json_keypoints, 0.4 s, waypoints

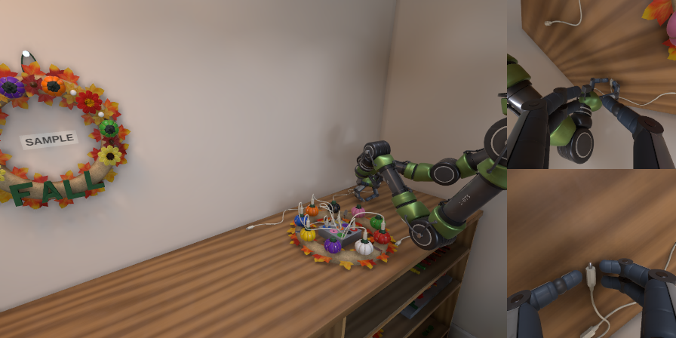R 708 -107 6, 12 25 -96, 44 85 27, 22, tips 0 -21 129, 12 19 131, -12 19 131. L 595 10 176, 17 -73 -67, 62 61 -50, 30, tips 0 24 145, 12 -23 147, -12 -23 147. Base. Camera -89 1071 630, 81 -50 -31, -53 -85 -3
{"right": {"points": [693.1, -136.2, 121.6, 698.4, -124.8, 0.4, 717.2, -88.7, 12.0], "thumb": [0.0, -20.6, 129.1], "index": [11.5, 18.5, 130.9], "middle": [-11.5, 19.2, 130.7]}, "left": {"points": [574.7, 96.8, 255.7, 610.5, 25.0, 163.0, 579.5, -5.4, 188.2], "thumb": [0.0, 24.3, 145.3], "index": [11.5, -23.1, 146.5], "middle": [-11.5, -22.9, 146.6]}, "base": [0.0, 0.0, 0.000]}

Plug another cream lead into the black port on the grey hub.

{"right": {"points": [693.6, -136.5, 159.2, 699.0, -124.9, 38.0, 717.6, -89.1, 49.5], "thumb": [0.0, -20.0, 129.8], "index": [11.5, 18.7, 130.8], "middle": [-11.5, 19.3, 131.2]}, "left": {"points": [574.7, 96.7, 255.8, 610.4, 24.9, 163.1, 579.6, -5.4, 188.2], "thumb": [0.0, 24.5, 145.4], "index": [11.5, -23.4, 146.7], "middle": [-11.5, -22.5, 146.7]}, "base": [-0.1, 0.0, 0.000]}
